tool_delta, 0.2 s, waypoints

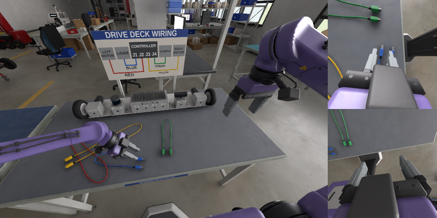R 271 269 280, 0 100 0, 99 0 16, 94. L -137 512 233, 59 81 -3, -6 0 -100, 31. Base. Camera 1378, 0 68 73, 100 0 0

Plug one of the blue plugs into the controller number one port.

R500500500 L486500528500500501500 B500500500
